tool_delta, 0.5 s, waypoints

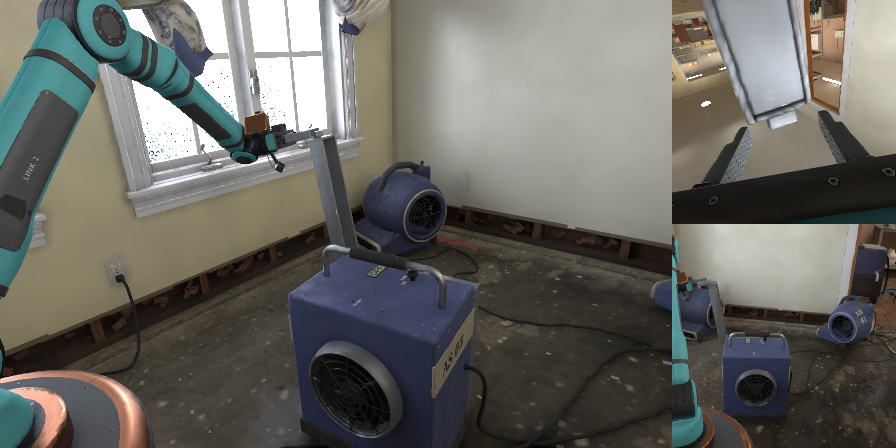R -83 166 1193, 95 -17 -25, 27 6 96, 75. Camera 983, -2 35 93, 100 6 0

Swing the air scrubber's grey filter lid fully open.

R455496424500500500535
